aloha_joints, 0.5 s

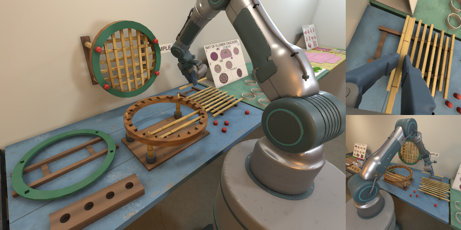R joints 8 44 87 -42 46 -79, 670 -207 114, 9 -50 -86, -98 -18 0, 12. Torso joints 161. Base. Camera -91 427 516, 71 -45 -54, -53 -85 0
[0.134, 0.776, 1.518, -0.728, 0.811, -1.378, 0.13, 0.161, 0.000, 0.000, 0.000]

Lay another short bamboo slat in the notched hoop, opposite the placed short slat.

[-0.045, 0.541, 1.797, -0.702, 0.893, -1.203, 0.00, 0.160, 0.000, 0.000, 0.000]
